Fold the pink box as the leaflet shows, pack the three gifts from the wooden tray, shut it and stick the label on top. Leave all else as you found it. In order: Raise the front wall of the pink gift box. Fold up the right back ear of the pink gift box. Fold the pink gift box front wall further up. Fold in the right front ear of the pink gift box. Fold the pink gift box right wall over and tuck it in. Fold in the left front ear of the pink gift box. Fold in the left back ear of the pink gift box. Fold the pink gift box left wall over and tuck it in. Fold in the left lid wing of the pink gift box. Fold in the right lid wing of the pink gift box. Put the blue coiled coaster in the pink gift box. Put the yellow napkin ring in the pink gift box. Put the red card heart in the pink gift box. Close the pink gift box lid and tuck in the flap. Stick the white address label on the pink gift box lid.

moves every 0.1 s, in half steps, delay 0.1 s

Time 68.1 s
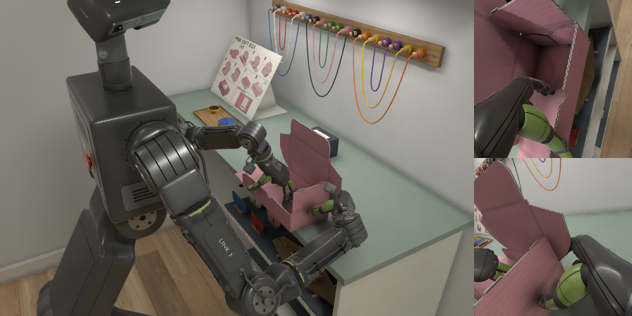C531 R557681490450553568575488565073t512503624i524591625m506589625r490540564l479539558e505666395 L522691514478594525405473517096t515517620i523402626m507393625r490460566l478461560e451657550

R498486504485502533500
R500488504487504535500 Li503506501
R500488504489504535500 Lt500499501i503505501
R499490506489506531500 Li503504501
R497494508494514520500
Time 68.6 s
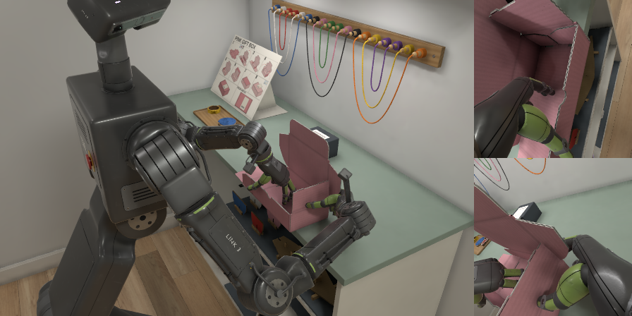C531 R557678490436544563575518564075t512502624i524591625m506592625r490540564l479539558e512662396 L523691514478594525405473517096t515517620i523402627m507393625r490460566l478461560e451657550

R491498509499524508500 Li503503500
R487500511504530498500 Li503502500
R483504512507534493500 Lt500498501i504501500
R481506512507534489500 Lt500497502
R481508514505532484500 Lt500496502
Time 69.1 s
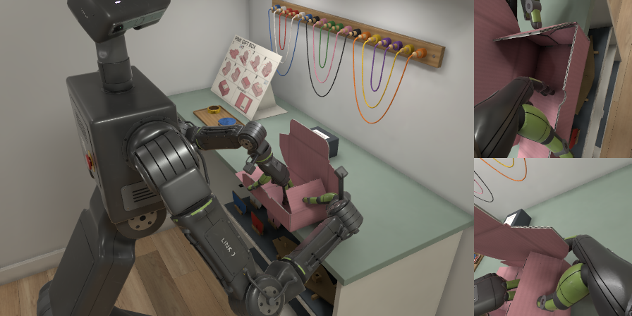C531 R555678492451540578587521544075t513501624i524591625m506592625r490540564l479539558e502666391 L522691514478594525405473517096t515515621i523402626m507393625r490460566l478461560e451657550

R485512513506524476500
R485514509507516471500
R487514507503508466500
R491514507497502466500
R495512506494504477500t497499500i500501500m500499500r500500501l500500501
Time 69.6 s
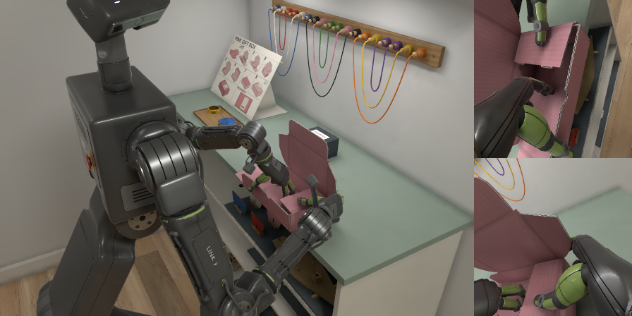C531 R554680494473543586595500530075t518501625i524591625m506592625r490540564l479539558e493670390 L522691515478594525405473517096t515512623i523401626m507393625r490460566l478461560e451657550

R502510504495506493500t496497500i500504500m500503500
R504508502494508501500t496491500i500507501m500510500r500500501l500500501
R506508501492510503500t496495500i500506500m500506500r500500501l500500501
R502506496492514503500t495490498i500507500m500509500 Li503503500
R499504492492520501500t494490497i500507499m500506500
